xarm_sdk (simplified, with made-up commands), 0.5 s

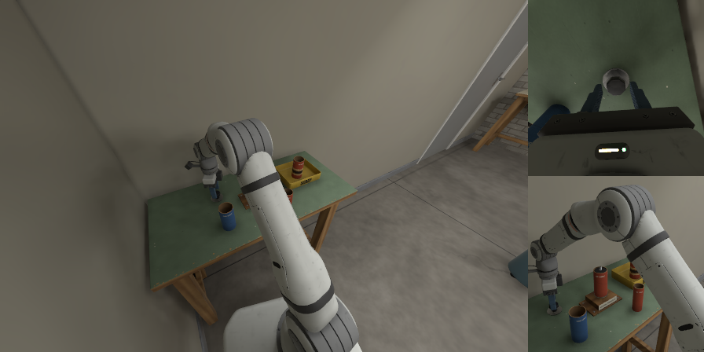R 627 222 44, 0 0 -100, 98 -19 0, 50. Base. Camera 7 131 624, 75 -17 -64, -22 -97 0
arm.set_servo_cartesian([626.9, 221.7, 44.3, 179.8, 0.0, 78.8])
arm.set_gripper_position(388)
base.move(0.0, 0.0, 0.0)

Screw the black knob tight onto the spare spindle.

arm.set_servo_cartesian([626.6, 221.9, 24.1, 179.8, 0.0, 79.7])
arm.set_gripper_position(387)
base.move(0.1, 0.0, 0.0)
